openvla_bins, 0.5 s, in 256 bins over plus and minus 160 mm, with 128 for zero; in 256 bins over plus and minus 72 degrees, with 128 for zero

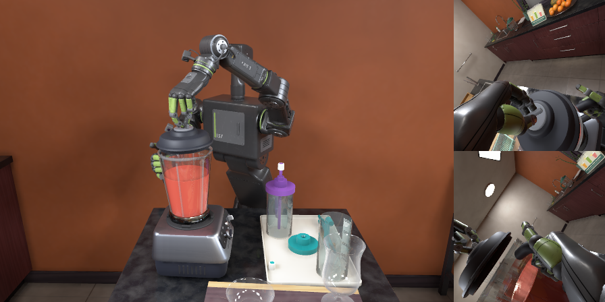R -156 29 1111, 61 6 -79, -79 17 -59, 0, tips 67 94 79, 22 39 63, 5 39 55, -12 38 56, -29 44 68. L -118 -80 1025, 1 95 32, 71 -23 66, 3, tips 14 -42 124, 23 -59 125, 5 -60 125, -10 -42 56, -22 -42 51. Base. Camera 1604, -1 -95 -31

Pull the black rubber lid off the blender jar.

128 128 128 128 128 128 0 128 128 128 128 128 128 128 128 128 128 128 128 128 128 128 127 127 129 128 128 128 0 128 128 128 128 128 128 128 128 128 128 128 128 128 128 128 128 128 128
